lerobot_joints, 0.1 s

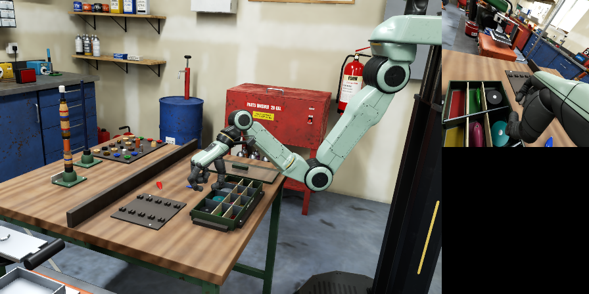R joints -14 21 109 20 -94 -12, 615 232 55, -3 14 -99, 80 59 6, 15, tips 22 32 129, 23 80 131, 8 52 90, -13 48 79. Torso joints 493. Base. Camera 396 1270 562, 16 -93 -32, -98 -19 5
{"j1.pos": -13.7, "j2.pos": 21.3, "j3.pos": 108.7, "j4.pos": 20.4, "j5.pos": -93.6, "j6.pos": -12.3, "grip.pos": 13, "thumb_x.pos": 21.9, "thumb_y.pos": 32.3, "thumb_z.pos": 128.9, "index_x.pos": 23.3, "index_y.pos": 80.1, "index_z.pos": 130.8, "middle_x.pos": 8.0, "middle_y.pos": 52.3, "middle_z.pos": 89.5, "ring_x.pos": -13.3, "ring_y.pos": 48.2, "ring_z.pos": 79.2, "t1.pos": 493.5, "forward.pos": 0.0, "left.pos": 0.0, "turn_left.pos": 0.0}

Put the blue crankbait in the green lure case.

{"j1.pos": -8.6, "j2.pos": 26.3, "j3.pos": 101.1, "j4.pos": 28.5, "j5.pos": -97.4, "j6.pos": -31.1, "grip.pos": 13, "thumb_x.pos": 21.8, "thumb_y.pos": 32.4, "thumb_z.pos": 128.9, "index_x.pos": 23.4, "index_y.pos": 80.2, "index_z.pos": 130.8, "middle_x.pos": 8.0, "middle_y.pos": 52.3, "middle_z.pos": 89.7, "ring_x.pos": -13.2, "ring_y.pos": 48.2, "ring_z.pos": 78.5, "t1.pos": 493.5, "forward.pos": 0.0, "left.pos": 0.0, "turn_left.pos": 0.0}
